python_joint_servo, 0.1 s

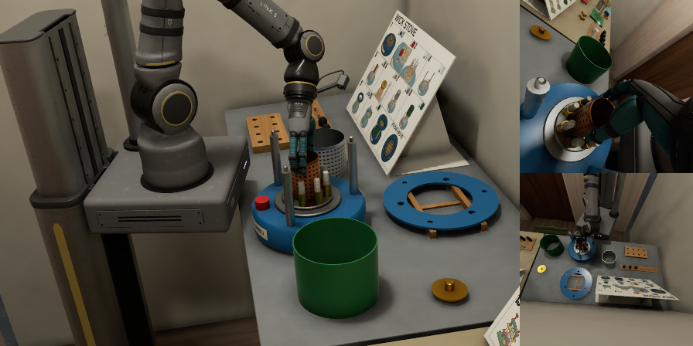R joints -43 4 -20 134 -32 67 142, 320 6 153, 2 1 -100, -18 -98 -1, 68, tips 12 -1 104, 20 79 105, 5 79 105. Torso joints 567. Base. Camera 451 -1140 734, -17 87 -46, 99 14 -10
arm.servo_j([-0.747, 0.066, -0.357, 2.334, -0.558, 1.173, 2.477])
arm.gripper.move(0.068)
arm.move_thumb(0.012, -0.001, 0.104)
arm.move_index(0.020, 0.079, 0.105)
arm.move_middle(0.005, 0.079, 0.105)
torso.move(0.567)
base.move(0.000, 0.000, 0.000)

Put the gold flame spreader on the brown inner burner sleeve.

arm.servo_j([-0.747, 0.014, -0.355, 2.318, -0.561, 1.235, 2.452])
arm.gripper.move(0.065)
arm.move_thumb(0.012, 0.002, 0.104)
arm.move_index(0.020, 0.077, 0.105)
arm.move_middle(0.005, 0.076, 0.105)
